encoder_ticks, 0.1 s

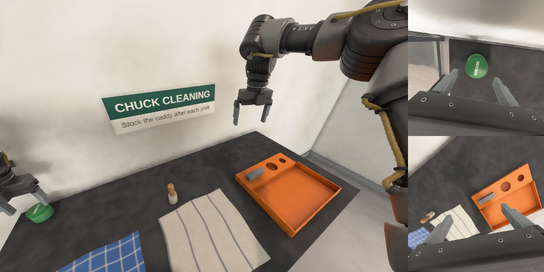R joints 135 18 -133 70 -84 48 128, 584 -293 302, 0 0 -100, 0 -100 0, 110. L joints 122 54 -136 84 -73 20 128, 519 529 81, -1 0 -100, 21 -98 0, 80. Torso joints 675. Base. Camera 138 -18 542, 83 -16 -54, -20 -98 0
3588,2257,533,2849,1094,2593,3503,110,3432,2660,500,3000,1221,2279,3501,80,675,0,0,2048

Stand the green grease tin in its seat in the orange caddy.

3587,2256,532,2847,1094,2594,3502,110,3410,2655,502,2986,1236,2276,3498,80,675,0,0,2048
